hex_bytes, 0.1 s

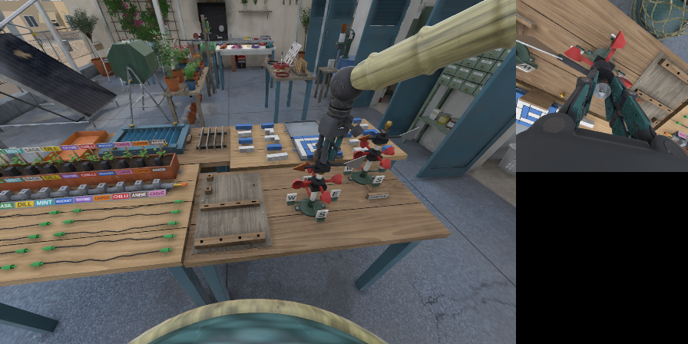R 234 387 527, -1 100 0, -94 -1 -35, 23. Base. Camera 676, 0 66 75, 100 0 0

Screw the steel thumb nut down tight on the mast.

80080B8037FE804AD4DC5800800800
